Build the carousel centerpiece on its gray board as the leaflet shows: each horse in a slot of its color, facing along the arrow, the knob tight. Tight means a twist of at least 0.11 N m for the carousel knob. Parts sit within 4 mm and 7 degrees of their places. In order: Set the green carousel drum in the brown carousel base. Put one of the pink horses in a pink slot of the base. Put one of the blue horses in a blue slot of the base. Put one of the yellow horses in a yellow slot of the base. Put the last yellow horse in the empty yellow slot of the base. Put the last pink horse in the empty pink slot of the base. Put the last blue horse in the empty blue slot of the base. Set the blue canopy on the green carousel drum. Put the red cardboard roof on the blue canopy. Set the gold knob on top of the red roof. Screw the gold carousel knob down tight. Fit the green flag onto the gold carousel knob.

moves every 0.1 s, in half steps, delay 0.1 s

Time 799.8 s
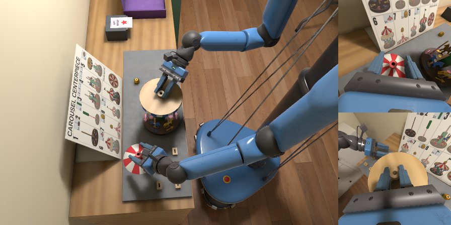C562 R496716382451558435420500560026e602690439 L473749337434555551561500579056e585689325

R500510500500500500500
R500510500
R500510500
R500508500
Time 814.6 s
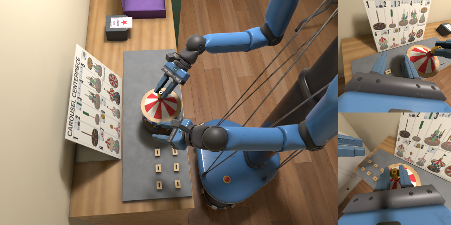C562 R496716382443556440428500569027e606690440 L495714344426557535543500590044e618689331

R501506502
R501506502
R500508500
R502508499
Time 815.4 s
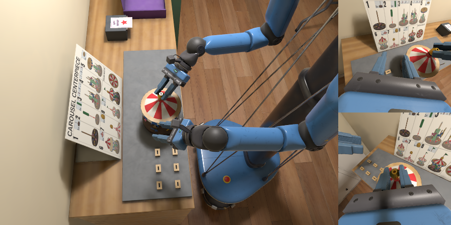C562 R496719382442555440428500569027e606690441 L495714344426557535543500590044e618689331

R500500500500500500515 L499494508500502500500
R503500500 L498488521500506500500
R507494507 L498480541496514498500
R513488515501502502510 L499474560490520493500
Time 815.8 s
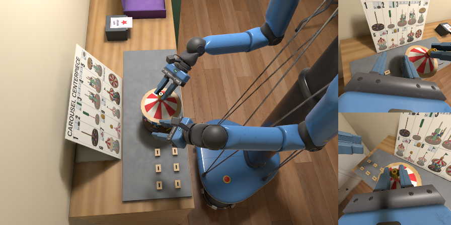C562 R496719382442555440428500569030e606690441 L495713346427557537545500589044e617689330

R521480529496506505500 L499468577482526481500
R526476543490510507500 L500466589473530470500
R522484558483520510500 L501472593469524463500
R515496568473530514500 L501482590464518460500
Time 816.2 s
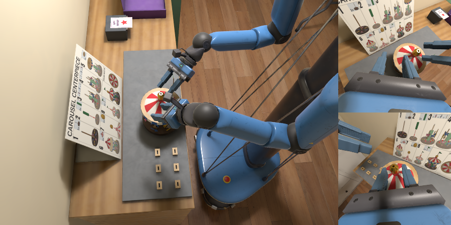C562 R500715388438551441431500572040e614688442 L495707362443571540561505579044e604691329

R504510571468538518500 L503496579464510457500
R495524568468542518500 L504508564466504456500
R495530558477538512500 L505518541471500464500
R498530546486532505500 L505524521478500474500
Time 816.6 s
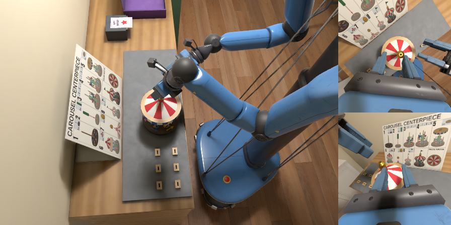C562 R502716403418530451452510587040e628684441 L496706380472594521569505572044e578687339

R503526535488528504500 L507528513482500476500
R508530539490532503500 L505530511485498476500
R523548550494540492500 L505542506485498476500
R536558553497544485500 L504548502488500479500
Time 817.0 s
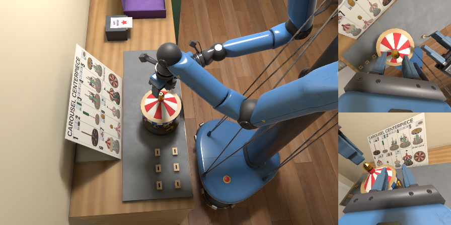C562 R502723412408524470474518595040e631682443 L497712384491599506569502572044e569682346

R538550542502536482500 L504534502493500490500
R534544527504524478500 L501518502
R536542519504520475500 L502510499500500500500
R537546517506520474500 L500508497
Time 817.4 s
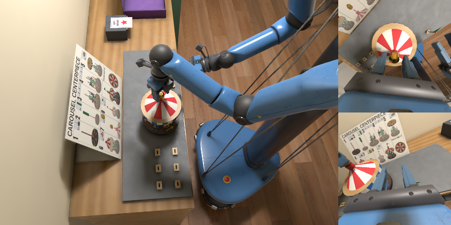C562 R510734422407537494502519598040e632680453 L497720384500600500569500572044e566681348

R538570519510520466500 L499506498
R536590519511518460500 L500504500
R523576511507512473500
R508550504505504486500
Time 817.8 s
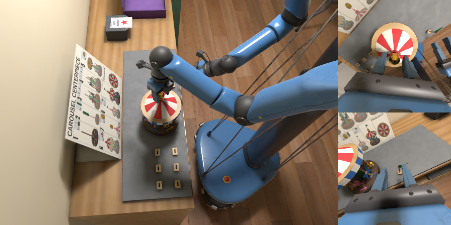C562 R519750426419558510520510597040e628681457 L498721384500600500569500572044e566681348

R501526502
hold
R502500499
hold
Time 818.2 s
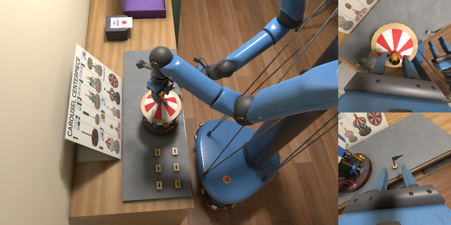C562 R519757427423563513522507597040e625683456 L497721384500600500569500572044e566681348

hold
hold
hold
L500500500500500500460
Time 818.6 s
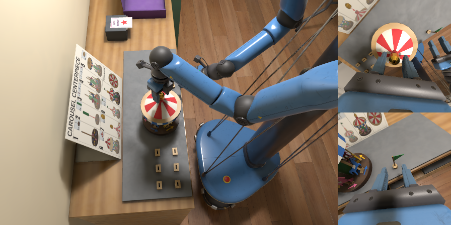C562 R520757426423563513522507597040e625683456 L497721384500600500569500572044e566681348

L500500500500500500460
L500498500500500500460
hold
L500500500500500500469
hold
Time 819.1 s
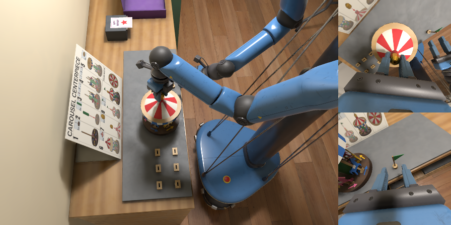C562 R520757426423563513522507597040e625683456 L497721384500600500569500572027e566681348

L500500500500510500500
L500500500500554500500
L500500500500596500500
L500500500500610500500
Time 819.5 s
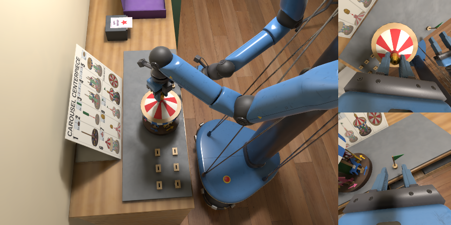C562 R520757426423563513522507597040e625683456 L497721384500600500581500558027e566681348

L500500500500612500500
L500500500500614500500
L500500500500614500500
L500500500500614500500
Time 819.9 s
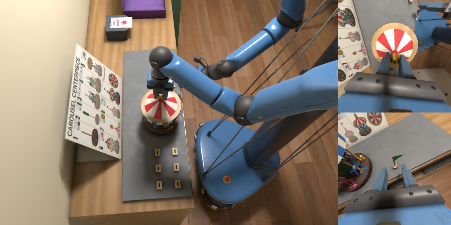C562 R520757426423563513522507597040e625683456 L497721384500600500597500477027e566681348

L500500500500614500500
L500500500500614500500
L500500500500614500500
L500500500500614500500
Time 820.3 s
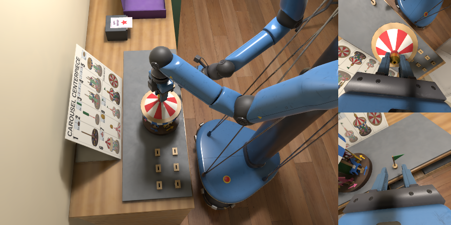C562 R520757426423563513522507597040e625683456 L497722384500600500544500410027e566681348

L500500500500614500500
L500500500500614500500
L500500500500612500500
L500500500500614500500
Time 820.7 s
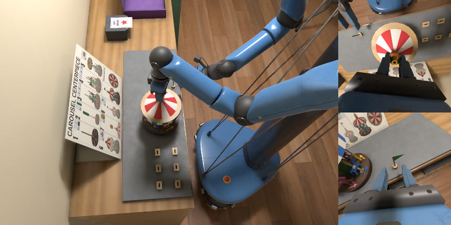C562 R520757426423563513522507597040e625683456 L497722384500600500460500408027e566681348

L500500500500614500500
L500500500500614500500
L500500500500614500500
L500500500500614500500
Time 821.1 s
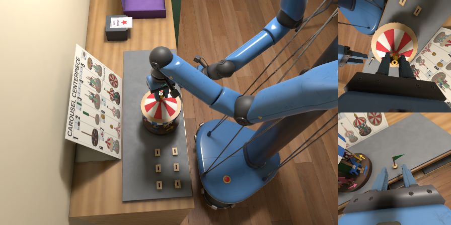C562 R520757426423563513522507597040e625683456 L497722384500600500404500472027e566681348

L500500500500614500500
L500500500500614500500
L500500500500614500500
L500500500500614500500
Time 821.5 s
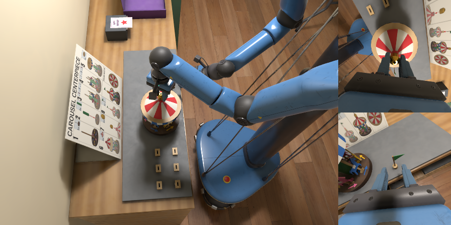C562 R520757426423563513522507597040e625683456 L497722384500600500417500556027e566681348

L500500500500614500500
L500500500500612500500
L500500500500606500510
L500500500500578500500
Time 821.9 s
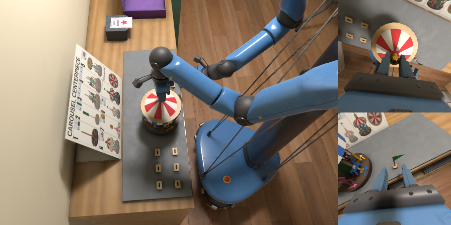C562 R520757426423563513522507597040e625683456 L497722384500600500489500599027e566681348

L500500500500546500500
L500500500500522500500
hold
hold
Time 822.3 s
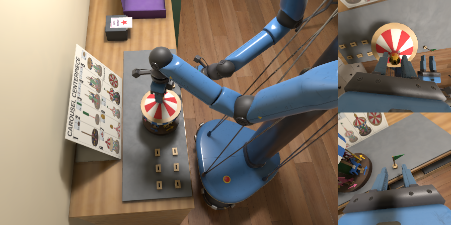C562 R520757426423563513522507597040e625683456 L497722384500600500530500595037e566681348

hold
hold
L500498500500450500500
L500500500500402500500
L500500500500386500500
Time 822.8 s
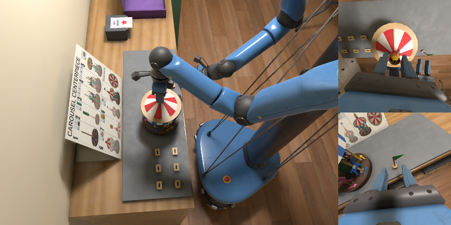C562 R520757426423563513522507597040e625683456 L497722384500600500504500600037e566681348

L501500502500384500500
L501500502500384500500
L502500499500386500500
L502498499500386500500
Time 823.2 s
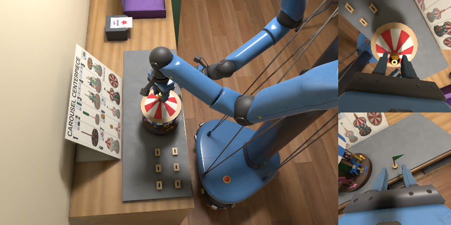C562 R520757426423563513522507597040e625683456 L497722384500600500425500567037e566681348

L500498500500384500500
L500500500499384498500
L500500500499384498500
L500500500500384500500
